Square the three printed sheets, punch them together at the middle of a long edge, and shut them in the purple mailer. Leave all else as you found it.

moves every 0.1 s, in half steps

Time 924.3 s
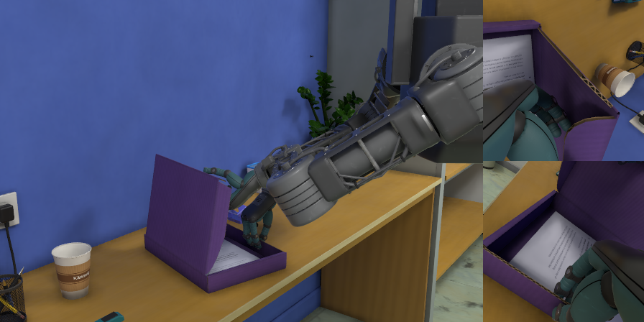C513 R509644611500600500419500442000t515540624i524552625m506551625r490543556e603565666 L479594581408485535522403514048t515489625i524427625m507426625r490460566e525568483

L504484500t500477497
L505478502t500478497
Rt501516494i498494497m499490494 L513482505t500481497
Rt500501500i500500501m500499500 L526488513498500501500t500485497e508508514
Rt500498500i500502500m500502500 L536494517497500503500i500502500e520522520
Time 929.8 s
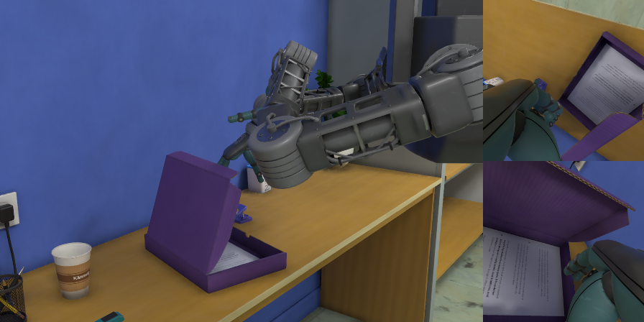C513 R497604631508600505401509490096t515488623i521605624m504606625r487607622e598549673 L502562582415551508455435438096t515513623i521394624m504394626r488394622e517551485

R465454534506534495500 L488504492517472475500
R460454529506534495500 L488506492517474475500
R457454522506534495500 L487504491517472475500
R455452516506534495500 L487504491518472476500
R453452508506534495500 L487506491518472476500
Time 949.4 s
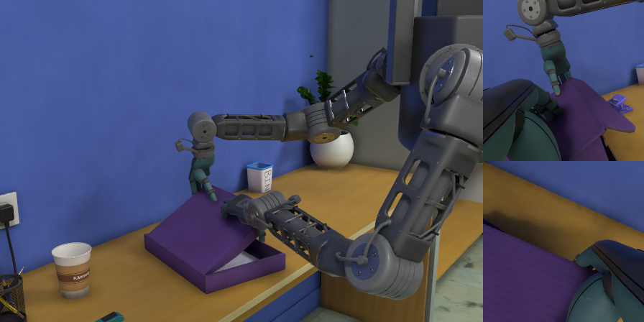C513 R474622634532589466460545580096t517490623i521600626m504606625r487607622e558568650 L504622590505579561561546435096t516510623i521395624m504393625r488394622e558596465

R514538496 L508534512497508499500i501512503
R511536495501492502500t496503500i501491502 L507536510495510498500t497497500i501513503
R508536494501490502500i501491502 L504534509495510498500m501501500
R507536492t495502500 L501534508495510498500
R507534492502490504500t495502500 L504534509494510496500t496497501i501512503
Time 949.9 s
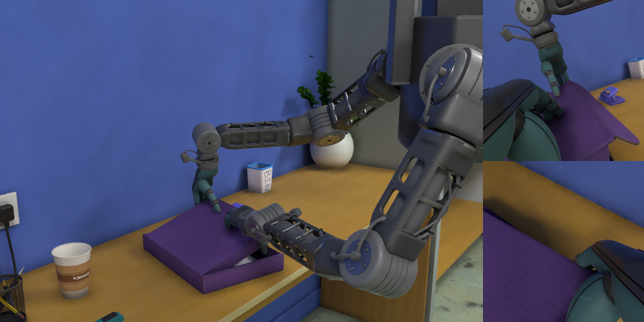C513 R476630635532589467456545578096t517490623i521601625m504606625r487607622e561570651 L506630592506580560558546433096t516511622i521397625m503392625r488393622e555595465

R507524490 L503524507
Lm501503501
Lt496494501m501504501
hold
Rm500503499 Lm501505501
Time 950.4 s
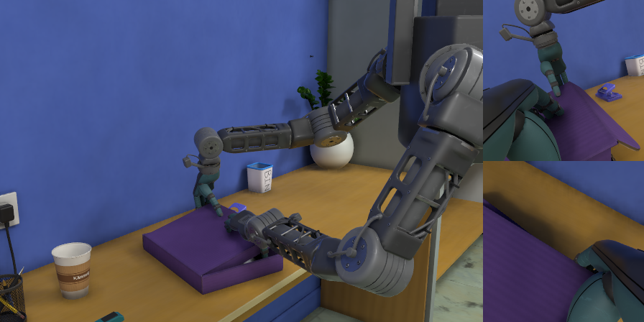C513 R476633635532589468455544578096t515490623i521601625m504604626r487607622e562571651 L506633592507580560557546432096t515513622i521398625m504391624r488393621e554594465

hold
Rm500504499 Lm501506502
Rm500504500
Rm500505500 Lm501507502
hold
Lm501508501r499501501
Rm500506499
Lm501508502
L501504506494506496500m501509502r500501500
Rm500507499 Lt495496501i500510502
Lr500501500
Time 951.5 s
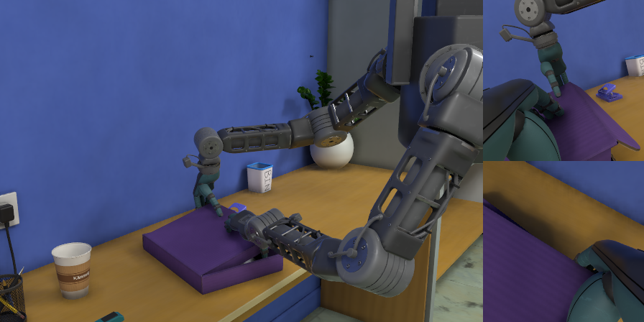C513 R476633635532589468455544578096t515490623i521602625m504605626r487607622e562571651 L506633592507580560557546432096t515513622i521399625m504392625r487393622e554594466

Li500510502m501509502
Rm500508499 Lt496494501m501510502
hold
hold
Rm500508498 Lt497495500
Rm501509498 Lt498495500m501511501r500501500
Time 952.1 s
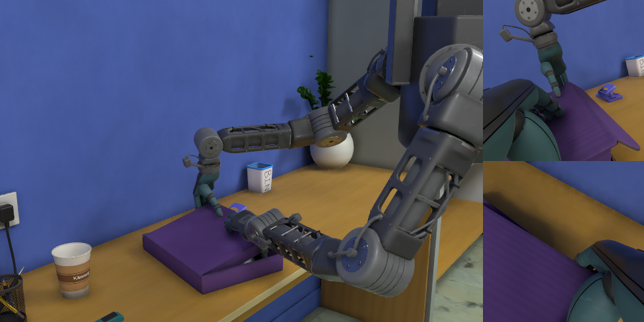C513 R476633635532589468455544578096t515491623i521602625m504605626r487607622e562571651 L506633592507580560557546432096t515511622i521399625m504392625r487393622e554594466

Rt498502501
Lt497496501
Rt498502500 Lm501511502
Rm500510498 Li500510502
hold
Rm500510497 Lm500512502
Rt498502501
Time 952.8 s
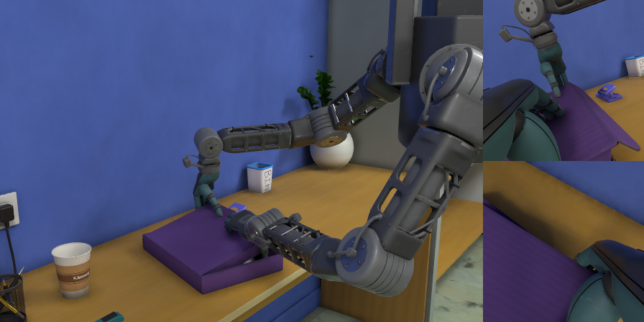C513 R476632635532589468455544578096t515491623i521602625m504605626r487607622e562571651 L506633592507580560557546432096t516513622i521399625m504393625r487394622e554594465

Rm500511497
R502504490 L500506504i500510502
Rt498502500
hold
Lm501513502r501500500
Rm500512498
hold
Rm500512497
hold
Rm500512497 Lm501514502r499500500
Rm500513497
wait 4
Lm501515502
Rm500514497
hold
hold
hold
Rm500514496
Lm501516502
hold
hold
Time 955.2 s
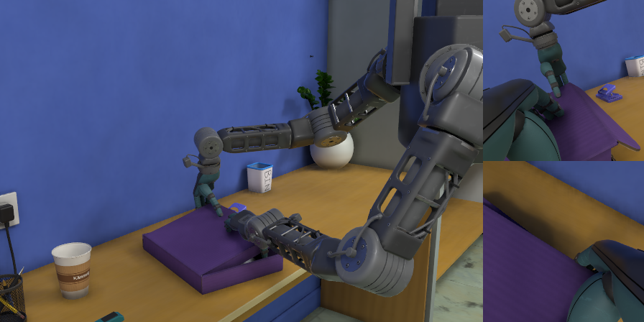C513 R476632635532589468455544578096t515491623i521603625m504606625r487607622e562571651 L506633592507580560557547432096t516512622i521399625m504393625r487393621e554594465

R500496491515496509500m500515496 L502498505481506487500
R500488491528494518500e516494515 L502490505470506477500
R500480491536494525500 L502482505460506470500
R501476493537494529500 L501480506457504469500m499517502
R503478492542496529500i499488503m499518495r500501499 L499482507458504471500
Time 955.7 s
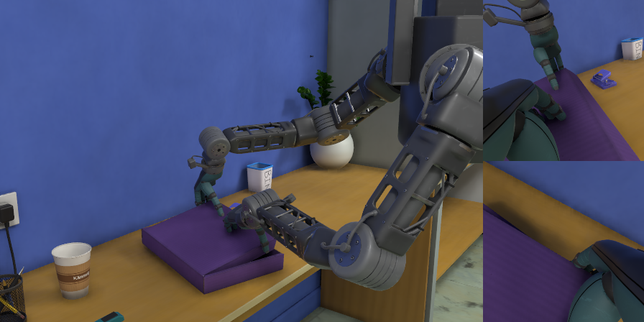C513 R476630635524595481451529582096t513490622i522602625m505602626r488606622e564570653 L507630592517587547561529426096t513514621i521405627m506393625r487393621e551593470

R504482494541496527500t502503500i499491502m499520494 L501484506461502472500i500502500
R502488495532496523500t503503500i499492502m499523493 L500492504472502478500t501492501i500491498
Rt505504502m498527493 Lt502500501i500487497m498510501
Rt507505502i499495502m498529492 Lt502503501i500488498m498506501
Rm498531491 Lt502504500m498505501
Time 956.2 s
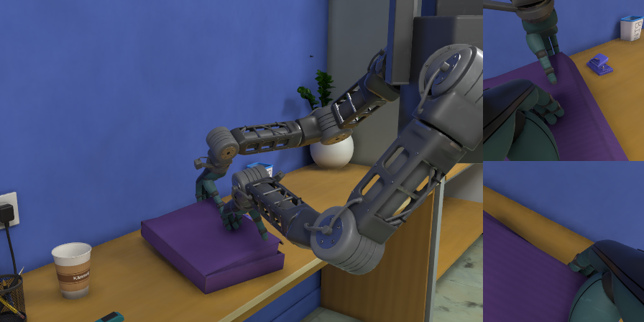C513 R476626634513599495448511585094t511487621i522596626m505596627r488607621e566570654 L506626592529591530562506422096t514510623i521397625m505402626r487393621e545589476

Rt508506502m498533490 L506514495494502496500t501502500i500497499m498503501
Rt508504501i498495502m498535489 Lt501501500i500499500m498501501
Rt509503501m498536488 Lm497500501
Rt509503501m498538487 Lm497499501
Rt510503501m497539486 Lm497498500
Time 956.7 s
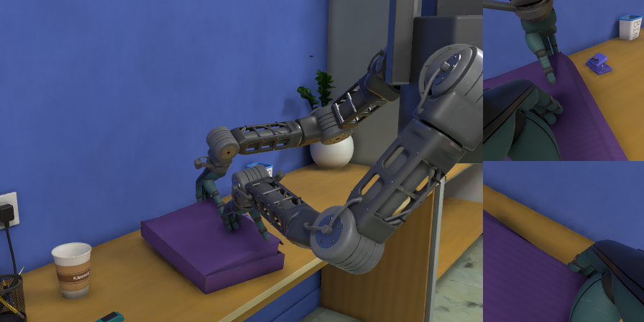C513 R476626634514599494448512584094t512488622i522597626m505597627r488607621e566570654 L507626592529591530562506422096t515512623i521394624m504400626r487393621e544589476

R502504504m497540486 Lm498496500
Rt511503501 Lm498495500
Rt511503501 Lm497494500
Rt512503500m497540485 Lm497494500
Ri497494501m497541485 Lm497493500
Rt512502500 Lm497492500
Rt512502501i497494502 Lm497491500
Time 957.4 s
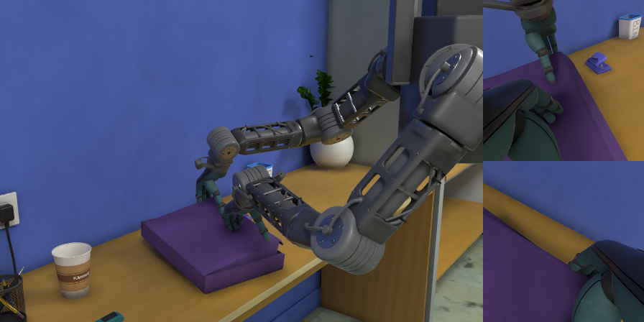C513 R476627634514599495447512584094t513489622i522598625m505599627r488607621e566570654 L507626592529591530562506421096t515512623i521394624m504398626r487393621e545589476

Rt513502501m496539485
Rt514502501 Lm497491499
Rt514502500 Lm498492499
Rt515502500i497493502 Lm498492499
Rt515502500i496493502 L502510499m498493499
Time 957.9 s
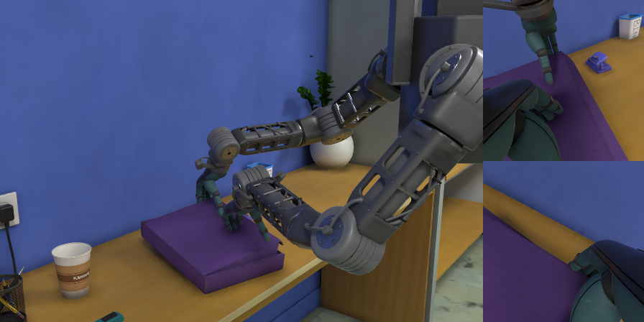C513 R476627634513599495447511584096t520487622i521598625m504598627r488607621e566570655 L507626592529591529562506422096t515512623i521394624m504392625r487393621e545589476

R500502504518502510500
hold
Rt507505501 Lm498497500
Rt504506501 Lm499498500
Rt502506501
Rt499506501 Lm499499500
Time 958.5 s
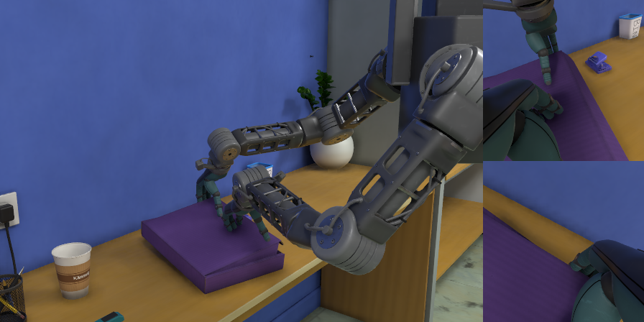C513 R476627634513599496448510585096t521486621i520598625m503598627r488607621e567570654 L507626592529591529562505422096t515512623i521394624m504391625r487393621e545589476

Rt499506502
Rt496506502i498494502m498540485 Lm498500500
Rt499506502 Lm498501500
Rm499540485
Rt497506502 Lm498502501
Rt499506502
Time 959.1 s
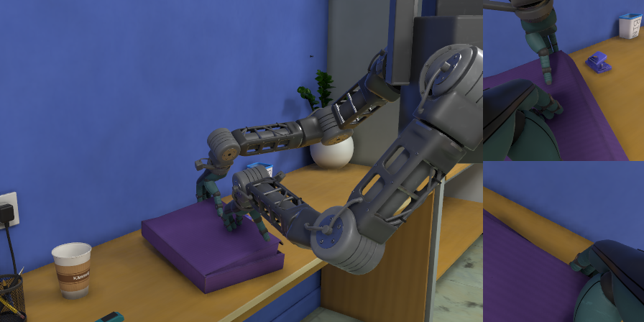C513 R476627634512599496449510585096t519486621i520598625m503598627r488607621e566570654 L507626592529591529562505422096t515512623i521394624m504391625r487393621e545589476

Rt500506502i499494502m500540485
Lm499503501r501499500
hold
Rt497506502 Lm499504501
Rt499506502
Rt497506502 Lm498504501r499501500
R500502504t500506502 Lm498505501
Rt498506502
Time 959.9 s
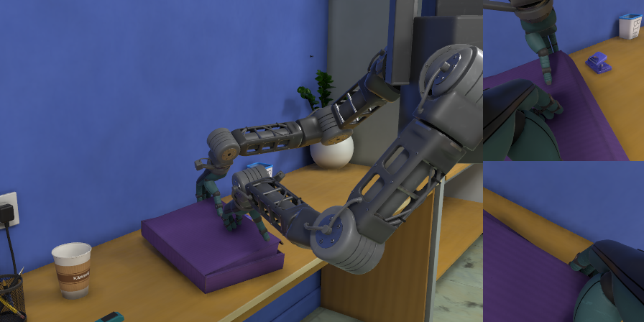C513 R476627634512599496449509585096t519486621i521598625m504598627r488607621e566570654 L507626592529591529562505421096t515512623i521394624m504391625r488393621e544589476

Rt500506502
Rt498506502m500540486 Lm499506502
Rt500506502 Lm499507502
Rt498506502
Rt500506502
Rt499506502 Lm498508502
Rt501506502
Rt499506502
Rt501506502 Lm498509501
Rt499506502
Rt501506502
Rt500506502
Rt501506501
Rt500506501i497493502
Rt500506502
Rm499539485 Lm499507502
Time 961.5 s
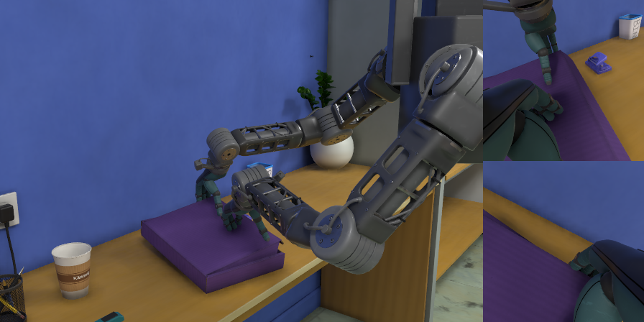C513 R476627634512599497449509585096t518486621i521598625m504599627r488607621e566570654 L507626592529591529562505421096t515512623i521394624m504394625r487393621e544589476

Rt501506502
Rt498506502 Lm499506502
Rt501506502
Rt499506502
Rt501506502
Rt499506502 Lm498505501
Rt501506502
Rt499506502
Rt501506502
Rt500506502
Rt502506502 Lm498504501
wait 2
Rt500506501 Lm498504500
Rt501506501
hold
Ri498493503 Lm498504501
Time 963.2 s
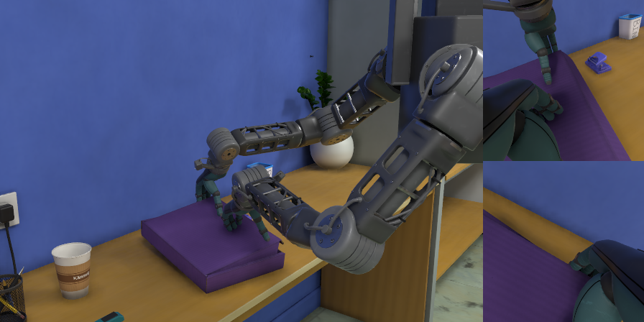C513 R476627634512599496449509585096t518486621i521599625m504599627r488607621e566570654 L507626592529591529562505421096t515512623i521394624m504394625r487393621e544589476

Rt499506502
Rt500506502
hold
Rt499506502
Rt501506502m500539485 Lr501500501
Lm498504502
Rt499506502
Rt501506502
Lm498503501
Rt499506502 Lr499500499
Rt502506502
Rt501506502
hold
Rt499506502
Rt501506501
Rt500506501 Lm498502500
Rt501506502
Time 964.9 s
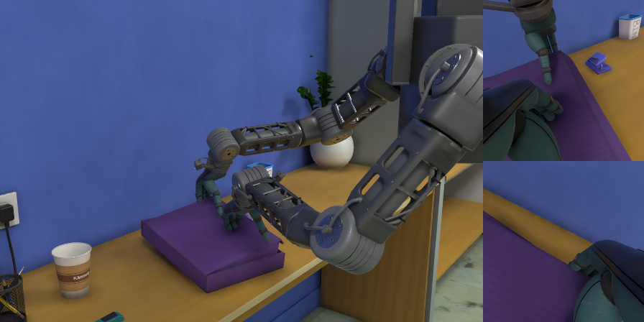C513 R476626635512599496449509585096t518486621i521598625m504599627r488607621e566570654 L507626592529591529562506421096t515512623i521394624m504394625r487393621e544589476

hold
hold
Rt500506502
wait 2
Rt497506501 Lm498503501
Rt500506501
Rt497506501 Lr501500501
Rt501506502
Lm498503502
Rt501506502
Rt499506502 Lr499500499
Rt497506502
Rt502505502
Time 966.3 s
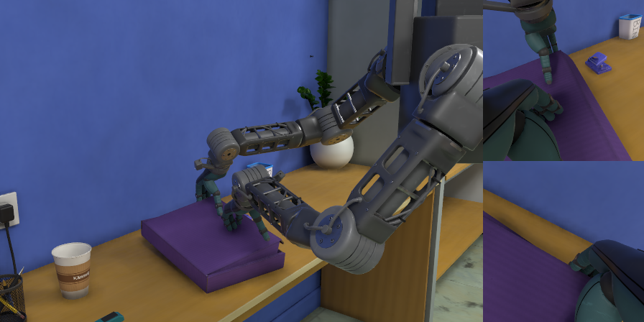C513 R476626635512599497449509585096t517486621i521598625m504599627r488607621e566570654 L507626592529591529562506421096t515512623i521394624m504394626r487393621e544589476

Rt501506502 Lm498502500
hold
Rt500506502
Rt497506502
Rt502505502
Rt501506502
hold
Rt499506502
Rt502506502
Rt501506502
Rt499506502
Rt502506502
Rt501506502
Rt500506502
Rt502506502 Lm498502501
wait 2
Rt500506501
R503506501511498504500t501506501
R503510503504498500500t500506502
R502514504498498496500t499506502
